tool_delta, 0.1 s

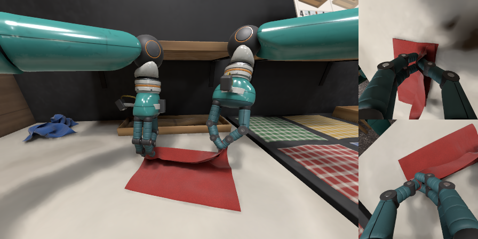R 101 155 239, -21 91 -37, -83 3 55, 0, tips 0 -2 145, 12 2 147, -12 4 147. L -80 193 263, -3 98 -20, 17 20 96, 0, tips 0 8 146, 12 -8 147, -12 -6 147. Base. Head -5 22. Camera 249, 0 38 93, 100 0 0

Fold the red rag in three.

R500500500500500500500t500524484i500480489m500479488 L500500500500500500537t500523499i500480499m500476499 B500500500
